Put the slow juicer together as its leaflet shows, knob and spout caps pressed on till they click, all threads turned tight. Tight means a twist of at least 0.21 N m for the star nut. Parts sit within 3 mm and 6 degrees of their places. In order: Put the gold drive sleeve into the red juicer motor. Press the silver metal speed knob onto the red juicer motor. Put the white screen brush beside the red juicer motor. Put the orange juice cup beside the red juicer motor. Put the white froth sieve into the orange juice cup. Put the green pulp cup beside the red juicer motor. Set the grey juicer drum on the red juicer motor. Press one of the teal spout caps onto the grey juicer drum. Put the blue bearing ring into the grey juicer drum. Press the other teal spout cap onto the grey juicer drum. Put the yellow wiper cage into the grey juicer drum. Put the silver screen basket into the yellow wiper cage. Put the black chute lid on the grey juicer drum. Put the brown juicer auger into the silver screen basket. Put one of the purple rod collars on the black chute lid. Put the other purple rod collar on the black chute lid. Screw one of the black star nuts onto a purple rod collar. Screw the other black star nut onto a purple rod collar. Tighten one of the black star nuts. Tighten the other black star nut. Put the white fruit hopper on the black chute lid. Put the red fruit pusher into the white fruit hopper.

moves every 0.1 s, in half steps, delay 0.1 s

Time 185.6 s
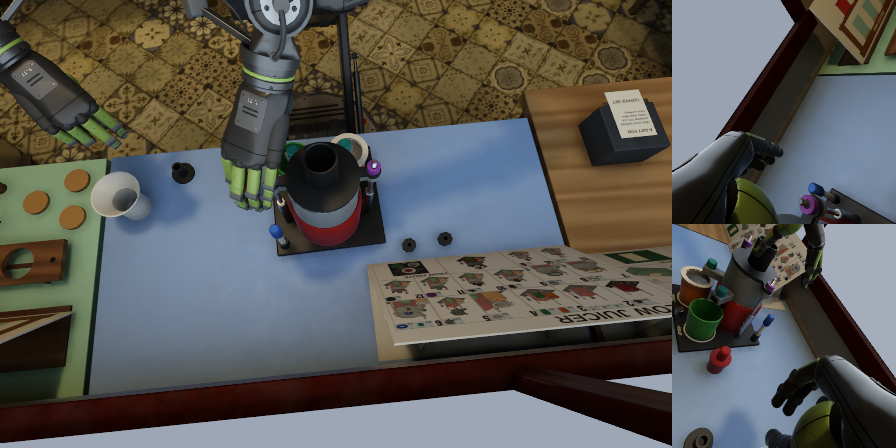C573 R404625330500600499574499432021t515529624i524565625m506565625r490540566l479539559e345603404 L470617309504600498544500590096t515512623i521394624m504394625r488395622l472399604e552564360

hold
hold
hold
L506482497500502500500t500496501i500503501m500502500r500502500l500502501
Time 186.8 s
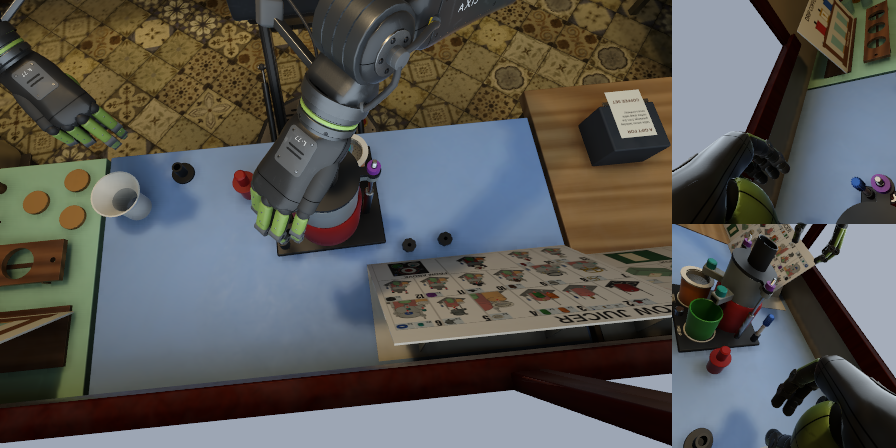C573 R404625330500600499574499432021t515529624i524565625m506565625r490540566l479539559e345603404 L486607291502600498571500570052t515486625i521421625m504418626r487417622l472419609e558571358

L576562483500536500500t500498500r500504500l500501500
L576568486500536500500i500503500m500502500
L575570487500536500500i500501500m500502500
L573570489500536500500t500495499i500503500m500503500
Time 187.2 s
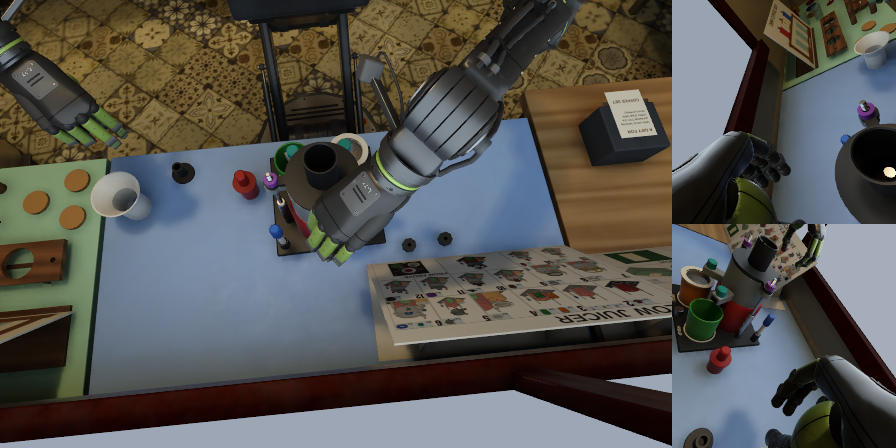C573 R404625330500600499574499432021t515529624i524565625m506565625r490540566l479539559e345603404 L502621287502600498587500549047t515484625i521423625m504421626r487421622l472420609e566585357

L572570490500536500500t500500499i500499500m500501500e507546495
L566576499500536500500e507544501
L556580511500536500500t500502500e506546500
L550586519501536499500e504546501
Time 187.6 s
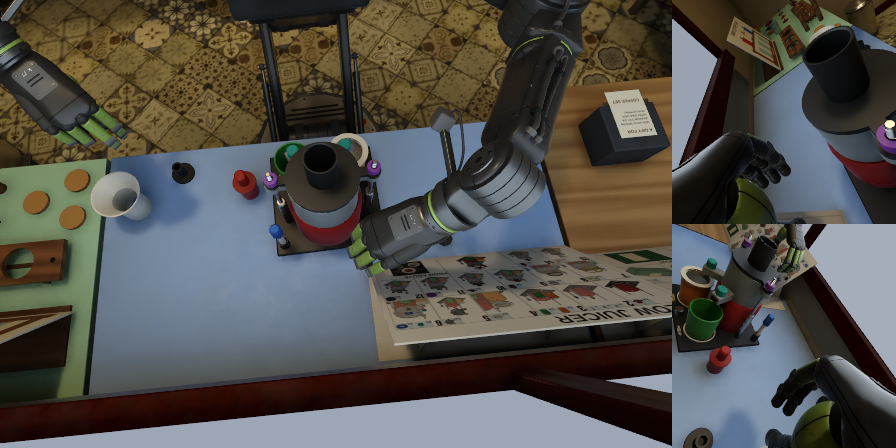C573 R404625330500600499574499432021t515529624i524565625m506565625r490540566l479539559e345603404 L516637285501600498597500524046t515484624i521423625m504423626r487422622l472420609e569596357

L546584524500536500500
L546590527500536500500
L543586527500536500500
L543588527500536500500
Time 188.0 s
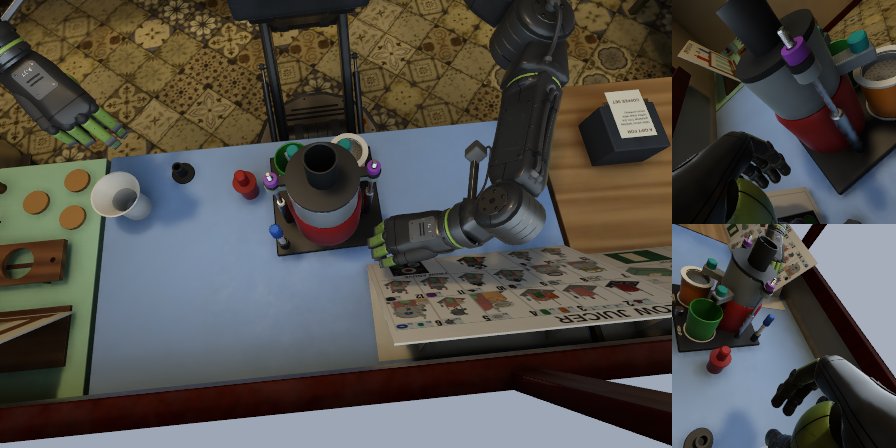C573 R404625330500600499574499432021t515529624i524565625m506565625r490540566l479539559e345603404 L526656290500600498600500497046t515484624i521422625m504423626r487422622l472420609e570606358

L541582527500534500500
L533564520501526499500
L523542513501516499500
L512520508500508500500
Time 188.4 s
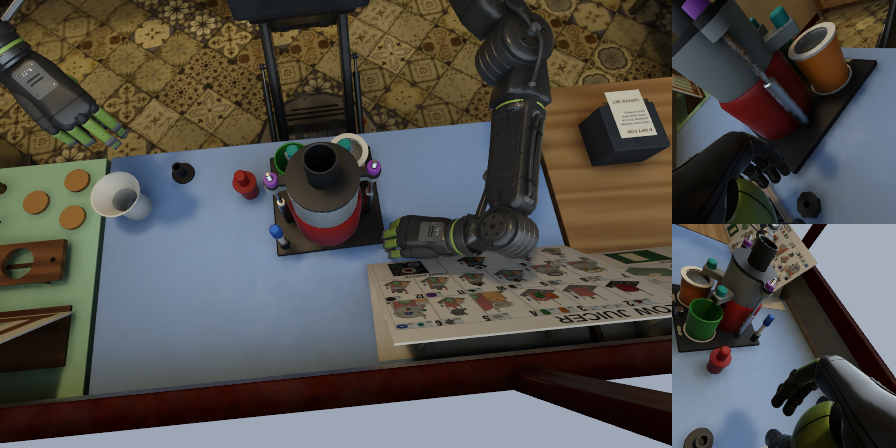C573 R404625330500600499574499432021t515529624i524565625m506565625r490540566l479539559e345603404 L534673294500600499597499475046t515484624i521422625m504423626r487422622l472420609e568615358

hold
L500498503
hold
L501500501t500495500i500505500m500505500r500506500l500504500
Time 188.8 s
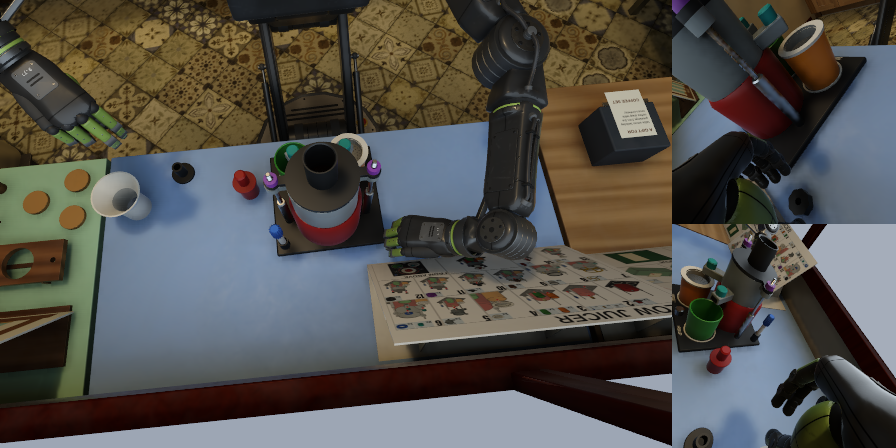C573 R404625330500600499574499432021t515529624i524565625m506565625r490540566l479539559e345603404 L535674295500600499596500473046t515484624i521422625m504423626r487422622l472420609e567617358

L501514501
L501530501i500505500m500506500r500506500l500504500
L501532501t500496500i500505500m500506500r500506500l500504500
L501524501t500496500i500505500m500506500r500506500l500505500
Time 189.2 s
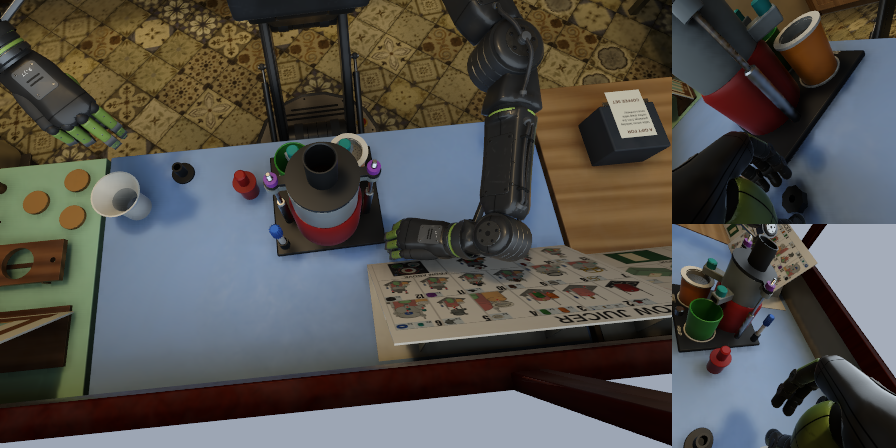C573 R404625330500600499574499432021t515529624i524565625m506565625r490540566l479539559e345603404 L535679295500600499596500473036t515479624i521427625m504428626r487428622l472424609e566618357

L500512503i500505500m500506500r500506500
Lt500496500i500505500m500506500r500506500l500505500
L501498501t500496500i500505500m500506500r500506500l500505500
Lt500496500i500505500m500506500r500506500l500505500
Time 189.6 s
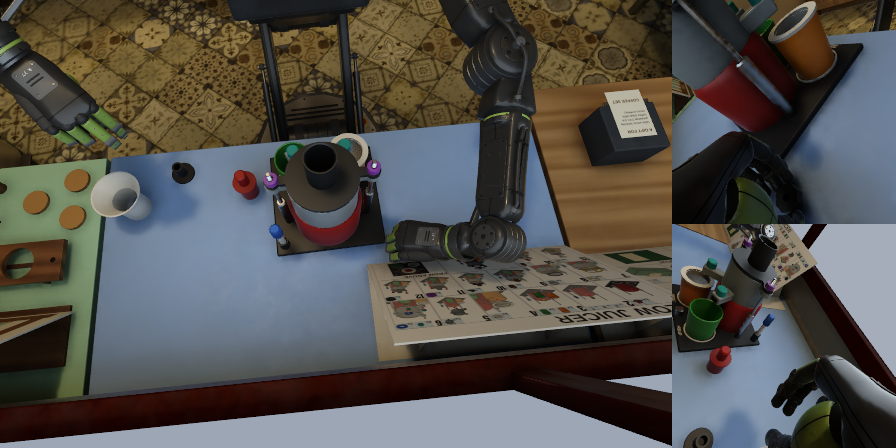C573 R404625330500600499574499432021t515529624i524565625m506565625r490540566l479539559e345603404 L535681295500600499596499473026t515475624i521434625m504435626r487435622l472430609e564620357

Lt500501500i500503500m500501499r500506500l500505500
Lt500493499i500503499m500502499l500507500
Lt501486496i500505498m500503498
Lt502480494i500507497m500505498
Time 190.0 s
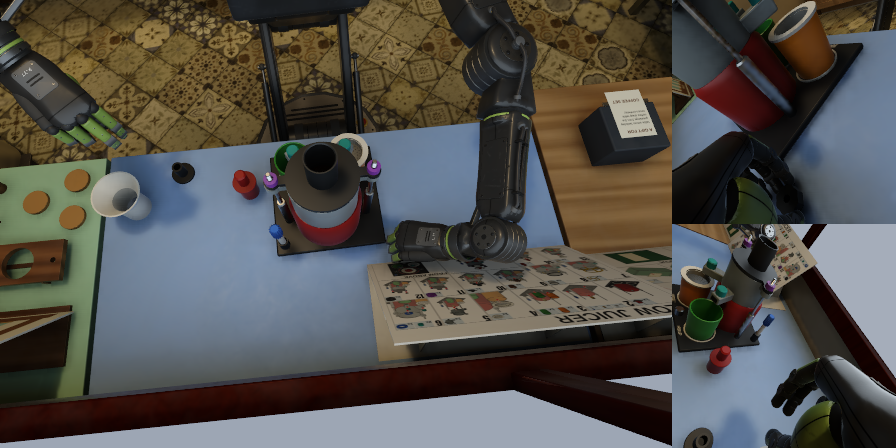C573 R404625330500600499574499432021t515529624i524565625m506565625r490540566l479539559e345603404 L535681294500600499596499473024t515475625i521436626m504437626r487442622l472437609e564620357

Lt501488497i500505498m500504498
Li500507498
Lt500491498m501506498
hold
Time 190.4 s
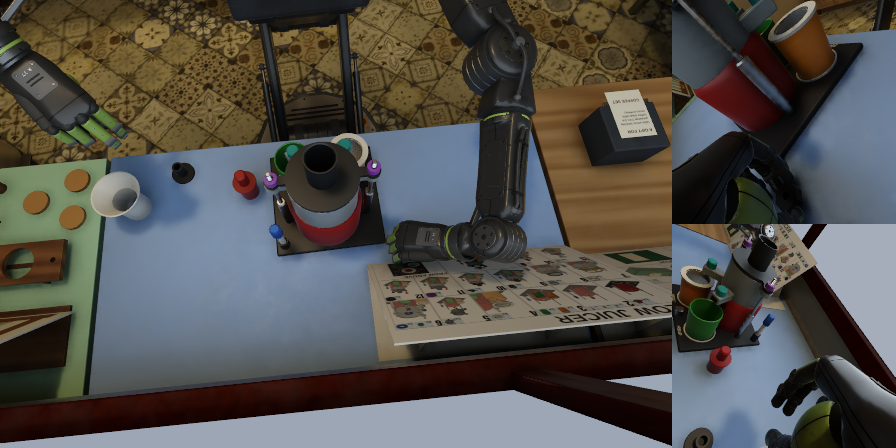C573 R404625330500600499574499432021t515529624i524565625m506565625r490540566l479539559e345603404 L535681294500600499596499473022t516473624i521435625m504436626r487442622l472439609e564620357

L500498503
hold
hold
hold
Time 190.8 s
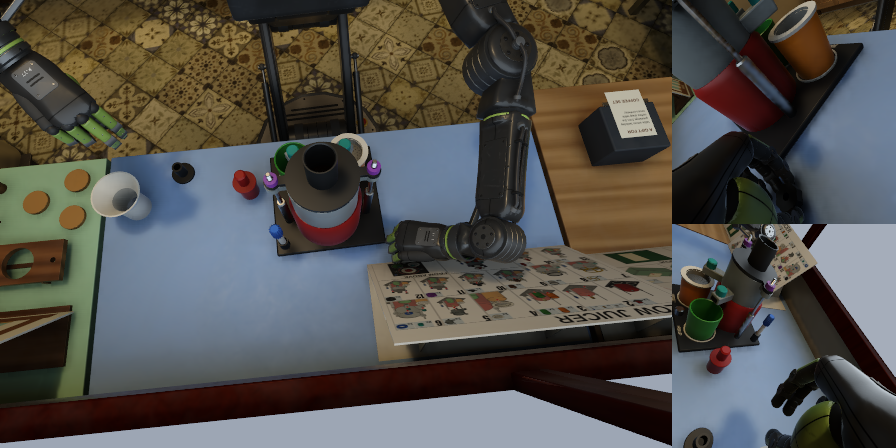C573 R404625330500600499574499432021t515529624i524565625m506565625r490540566l479539559e345603404 L535681295500600499596499473022t515473624i522436625m504436626r487442622l472439609e564620357

L500484503e507486501
L499468504500496500500
L493440507499486499500
L488414513499476499500
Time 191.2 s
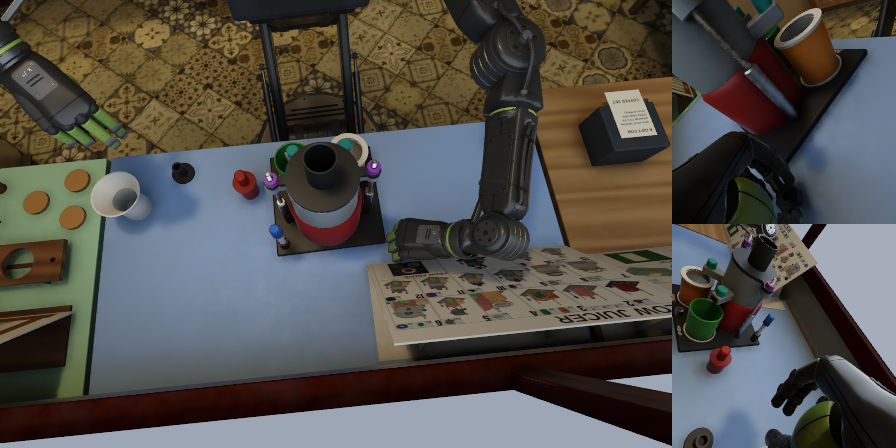C573 R404625330500600499574499432021t515529624i524565625m506565625r490540566l479539559e345603404 L534677295501600499597499475022t515473624i522436625m504436626r487442622l472439609e566618357

L487396518499468501500
L482392519499464501500e556452530
L480390519500464500500t500489497e545446528
Re499498499 L477392522500464500500e536446525
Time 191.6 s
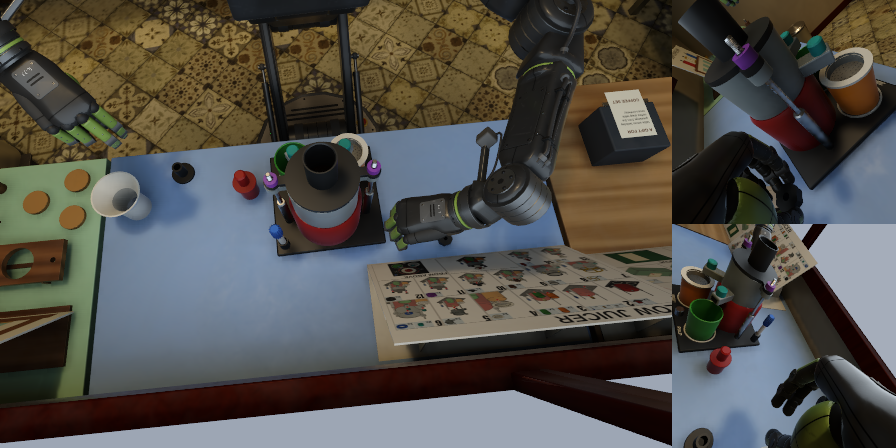C573 R404625330500600499574499432021t515529624i524565625m506565625r490540566l479539559e345603404 L530655298502600498600498499022t515473624i522436625m504436626r487442622l472439609e580609364

L473394527500464500500m500505498e532450527
L470396529500464500500t501488497i499507498e522446520
L469396531500464500500t501486497i499508498m500506498e516442521
L467398532500464500500t501484496i499509498
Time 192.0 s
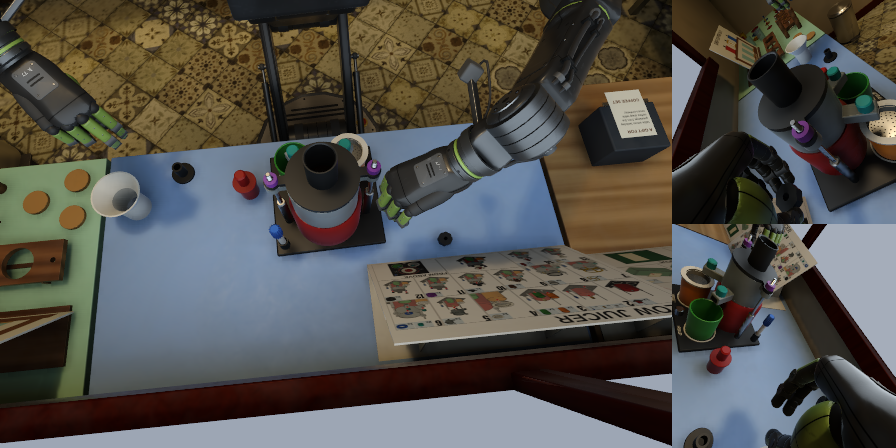C573 R404625330500600499574499432021t515529624i524565625m506565625r490540566l479539559e345603404 L524632304503600498597498526022t515473624i521436625m504436626r487442622l472439609e587597369

L462404535500464500500
L458418537499466501500t501485496
L459458538500472503500i499509497m501507497
L466498534501480501500
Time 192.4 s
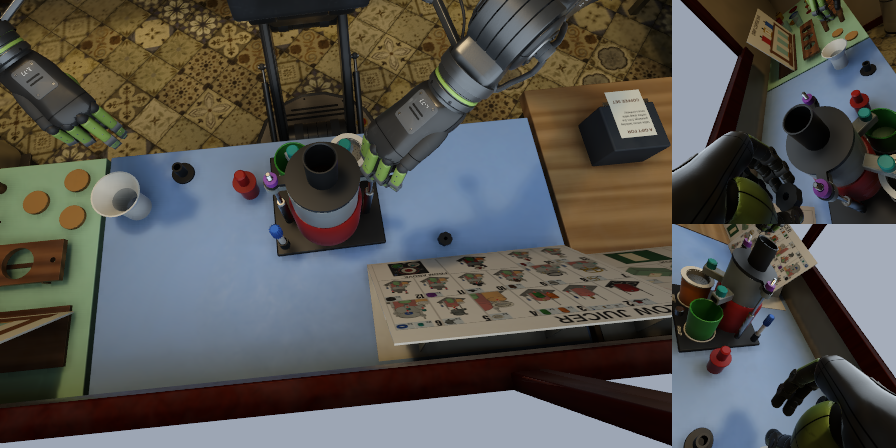C573 R404625330500600499574499432021t515529624i524565625m506565625r490540566l479539559e345604404 L515614311503600498587499549022t516473624i521435626m504436626r487442622l472439609e588586373

L481522521500488500500
L495524509500496500500t500488497i499508498m500506498
L500516503t500490497i500506498m500505498
hold
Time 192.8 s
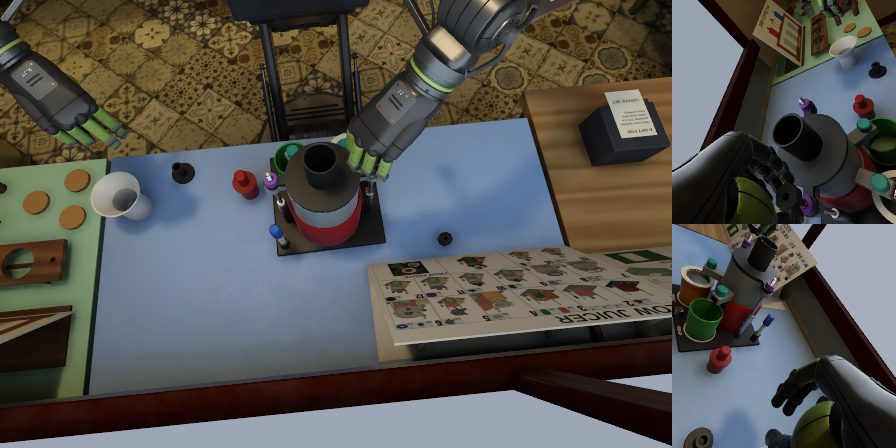C573 R404625330500600499574499432021t515529624i524565625m506565625r490540566l479539559e345604404 L511618315503600499583498556022t516473624i521435625m504436626r487442622l472439609e589585374

hold
L503498503
hold
hold
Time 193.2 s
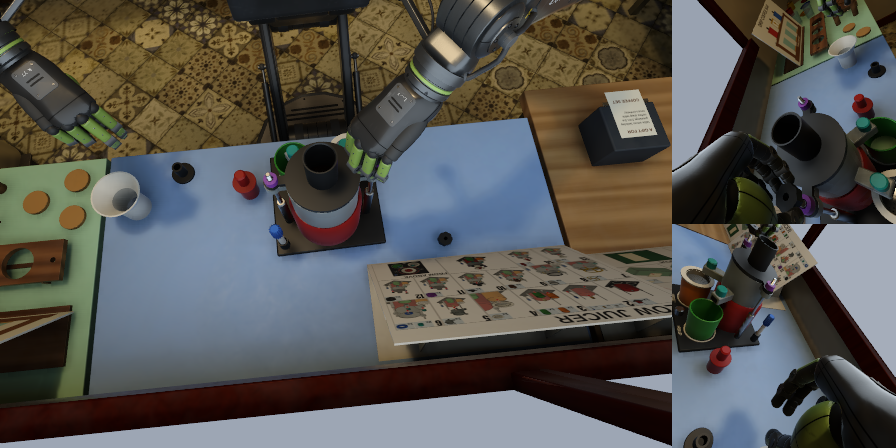C573 R404625330500600499574499432021t515529624i524565625m506565625r490540566l479539559e345604404 L511619315503600499583498556022t516473624i521436625m504437625r487442622l472439609e589585374

hold
L503498503
hold
hold
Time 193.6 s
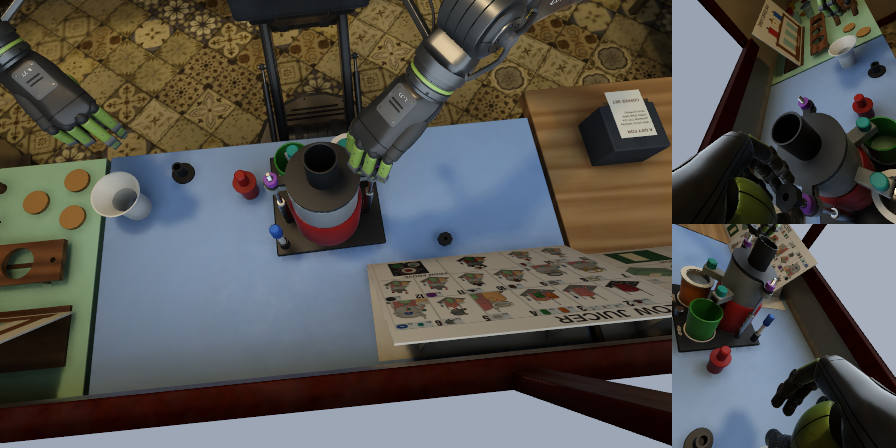C573 R404625330500600499574499432021t515529624i524565625m506565625r490540566l479539559e345604404 L511619315503600499583498556022t516473624i521436625m504437625r487442622l472439609e589585374

L503500503
L503504503
L504506501
L504508501e501496501
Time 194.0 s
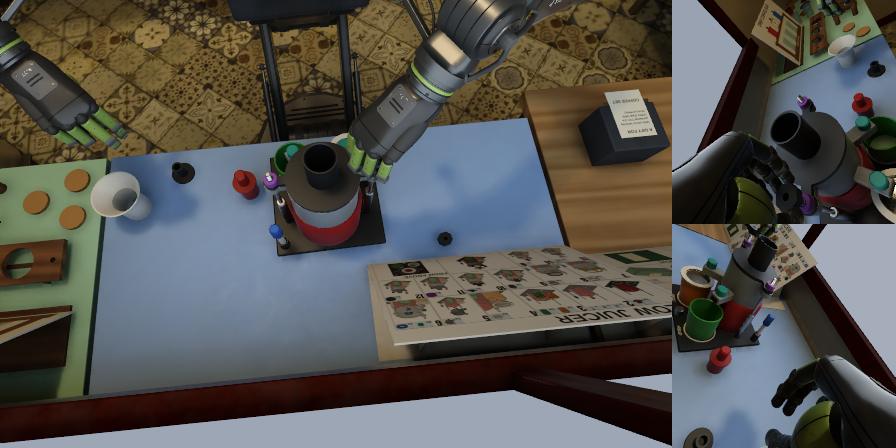C573 R404625330500600499574499432021t515529624i524565625m506565625r490540566l479539559e345604404 L512619315503600499583498555022t516473624i521436625m504437625r487442622l472439609e589586374

L503510503
L500510503
L503512503
L503508503
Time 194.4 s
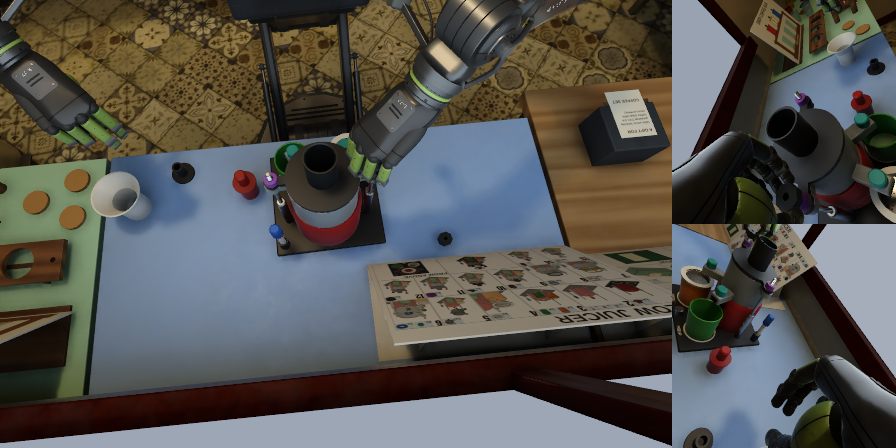C573 R404625330500600499574499432021t515529624i524565625m506565625r490540566l479539559e345603404 L512622315503600499583498556022t516473624i521436625m504437625r487442622l472439609e589586374

hold
hold
hold
hold
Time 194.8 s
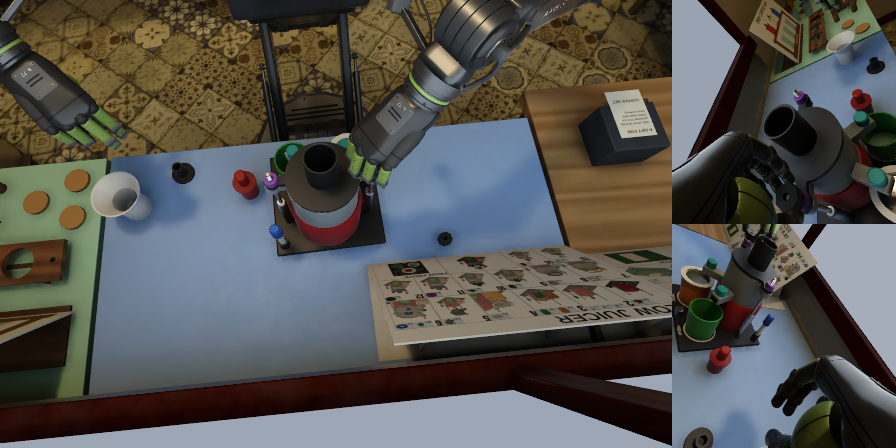C573 R404625330500600499574499432021t515529624i524565625m506565625r490540566l479539559e345603404 L512623314503600499583498555022t516473624i521435625m504436625r487442622l472439609e590586374

L503498503500498500500t500492499i499505499m500504499
L503498503500496500500t500497500i500502500m500501500
Lt500501500i500499500m500499500r500499500l500499500
L503496503t500503500i500497500m500497500r500496500l500496500
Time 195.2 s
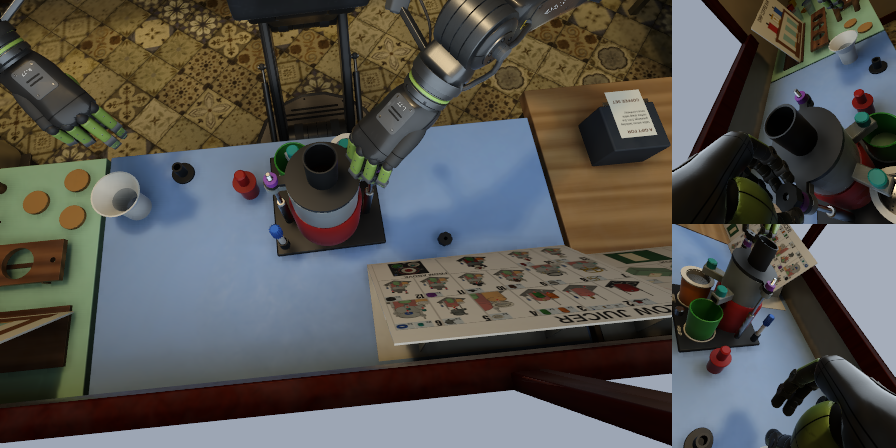C573 R404625330500600499574499432021t515529624i524565625m506565625r490540566l479539559e345603404 L512623315503600499582499557024t515474624i521435625m504436626r487442622l472439609e590586374

L503484503500502500500t500505500i500495500m500495500r500494500l500494500
L501468501t500511500i500488500m500487499r500481500l500485501
L506448500500496500500t500508500
L515432498500486500500i500493500m500492500l501488500
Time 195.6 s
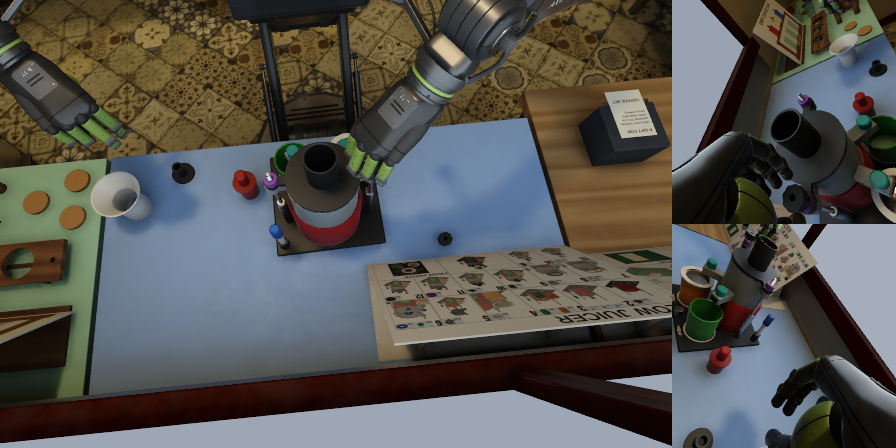C573 R404625330500600499574499432021t515529624i524565625m506565625r490540566l479539559e345603404 L512619314503600499582498556039t515481624i522426626m504427625r487430622l472429610e589585374

L525424493500476500500i500499500m500498500l501494499
L532424492500468500500e496454516
L535426489500464500500
L538432489500464500500
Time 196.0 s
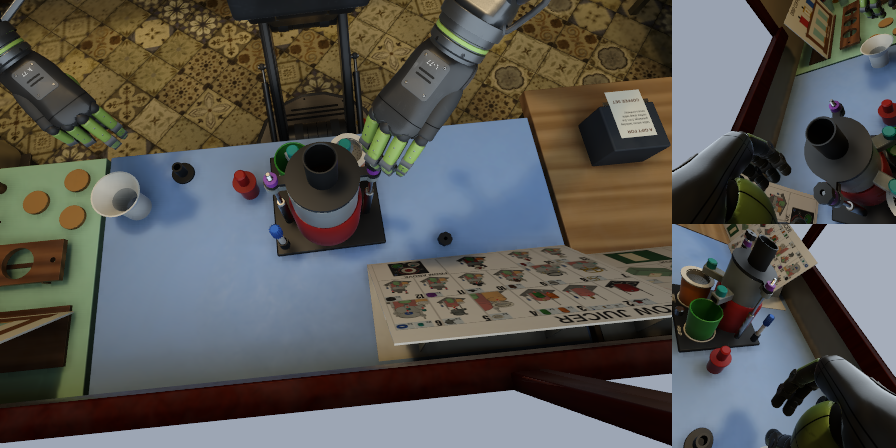C573 R404625330500600499574499432021t515529624i524565625m506565625r490540566l479539559e345603404 L517603312503600500570498572047t515484624i522423625m504422625r487422622l473420610e589578376

L539462487500464500500
L543498486500464500500
L548532484499464501500
L548556484497466500500
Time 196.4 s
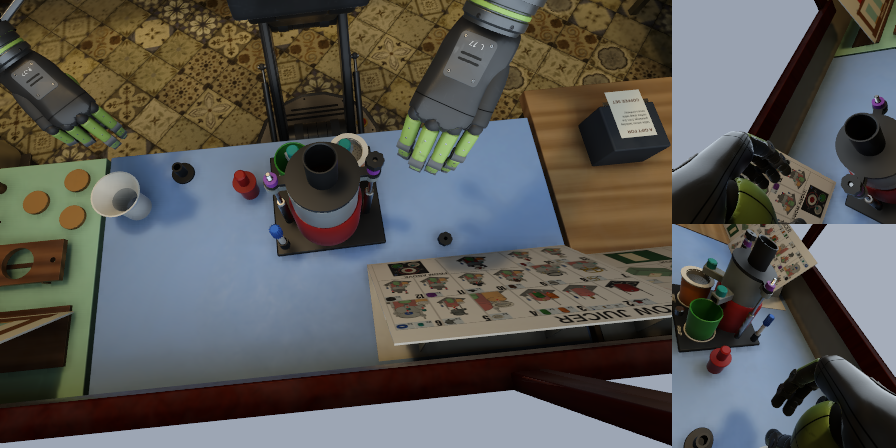C573 R404625330500600499574499432021t515529624i524565625m506565625r490540566l479539559e345603404 L526597309502600500548499588047t515484624i522423625m504422625r487422622l473420609e589573379

L548566484499466499500
L548564484500464500500e516516512
L548564484500464500500e515516511
L545564484500464500500e512520505
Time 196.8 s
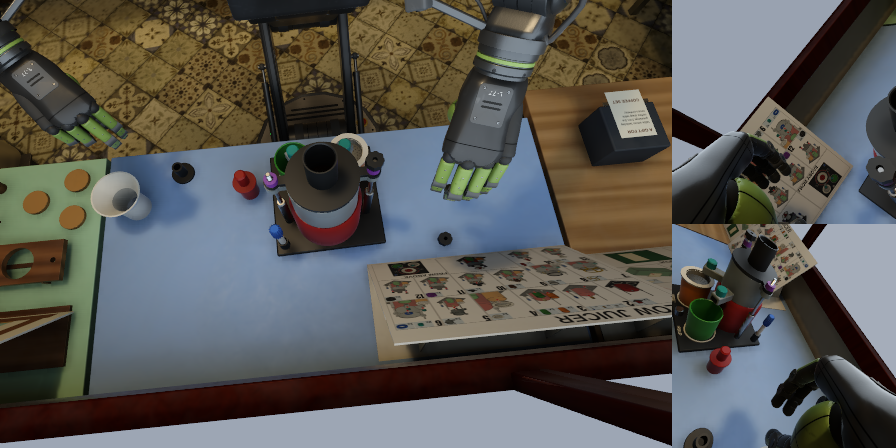C573 R404625330500600499574499432021t515529624i524565625m506565625r490540566l479539559e345603404 L536612305502600501523499597047t515484624i522423625m504422625r487422622l473420609e593577382

L540570486499464501500e509522502
L535572489497464500500
L527574492499464499500
L520576494500464500500
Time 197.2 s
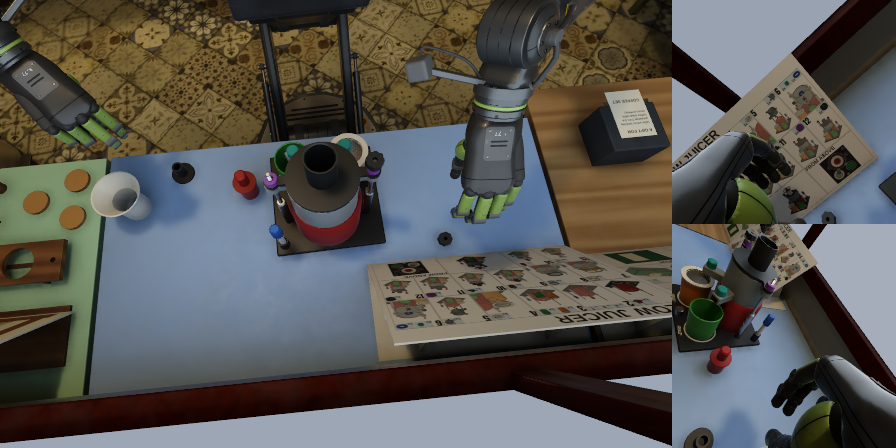C573 R404625330500600499574499432021t515529624i524565625m506565625r490540566l479539559e345603404 L544627301501600500496500600047t515484624i522423625m504422625r487422622l473420609e595582383

L517580497500466500500
L517580497500464500500e492522482
L517578497500464500500
L515578495499464501500
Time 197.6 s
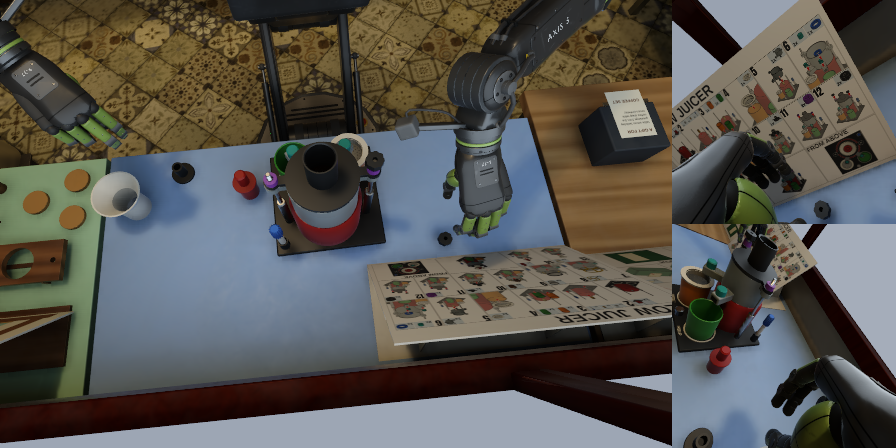C573 R404625330500600499574499432021t515529624i524565625m506565625r490540566l479539559e345603404 L548645300501600501469499595047t515484624i522423625m504422625r487422622l473420609e594587379

L517580497497464500500
L518580495499464499500
L518578495500464500500e478532471
L517574497500466500500e476532473
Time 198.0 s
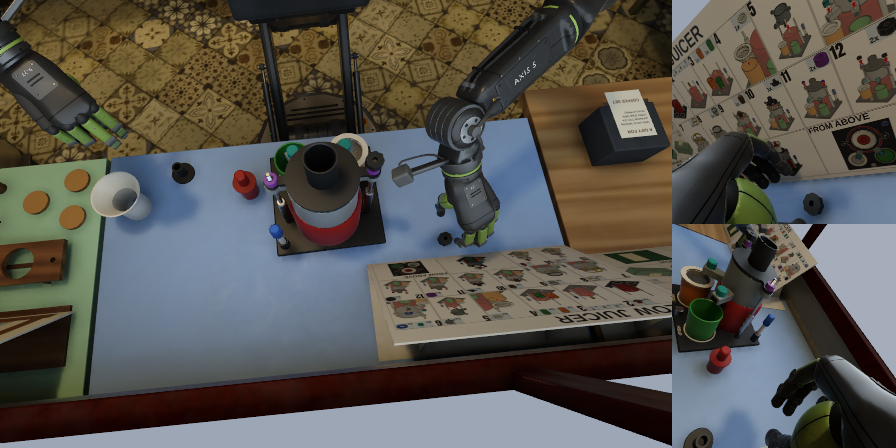C573 R404625330500600499574499432021t515529624i524565625m506565625r490540566l479539559e345603404 L551663298501600501445500583047t515484624i522423625m504422625r487422622l473420609e591595374

L513558498500474500500e481528480
L508540500500484500500
L504516501497492500500
hold
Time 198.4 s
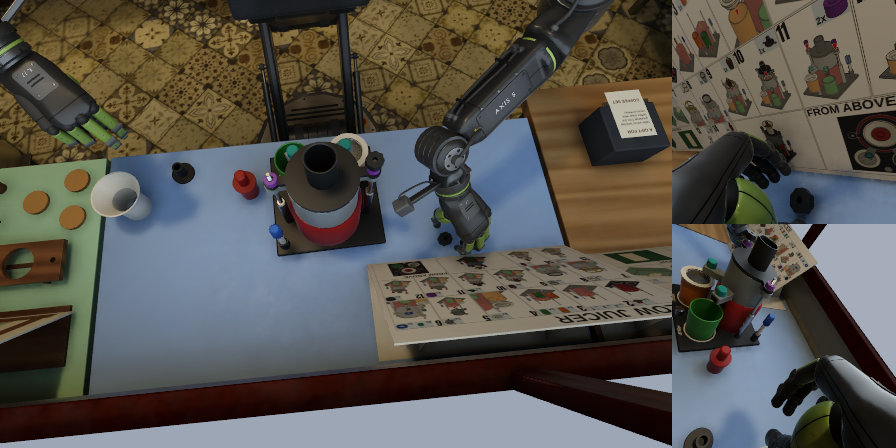C573 R404625330500600499574499432021t515529624i524565625m506565625r490540566l479539559e345603404 L554674298500600501431500573047t515484624i522423625m504422625r487422622l473420609e587601369

L501498501500500500500
hold
hold
hold
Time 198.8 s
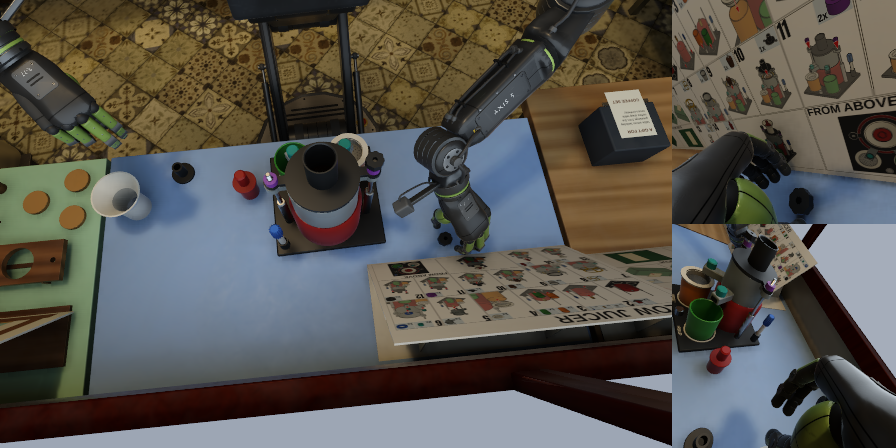C573 R404625330500600499574499432021t515529624i524565625m506565625r490540566l479539559e345603404 L554675297500600500431500572047t515484624i522423625m504422625r487422622l473420609e587601369

hold
L500498503
hold
hold
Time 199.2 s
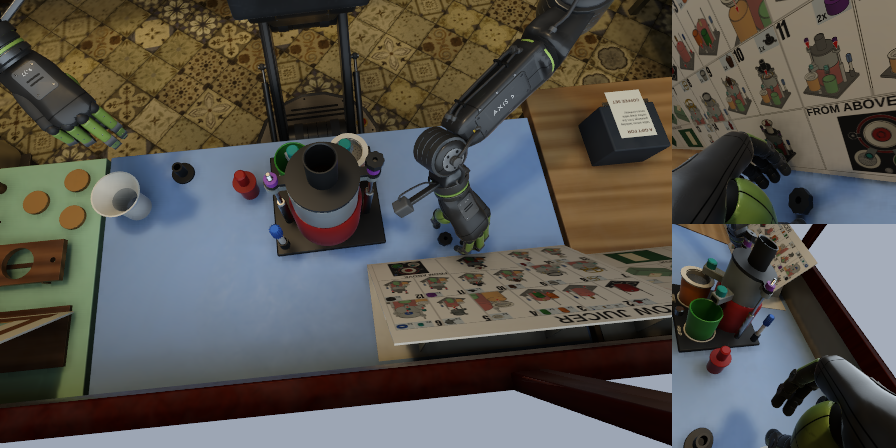C573 R404625330500600499574499432021t515529624i524565625m506565625r490540566l479539559e345603404 L554675298500600500431500572047t515484624i522423625m504422625r487422622l473420609e587601369

L501514501t500494500i499505500m500505500r500506500l500504500
L501530501
L501532501i500505500m500505500r500506499l500504500
L501524501t500496500i500505500m500505500r500506499l500504500
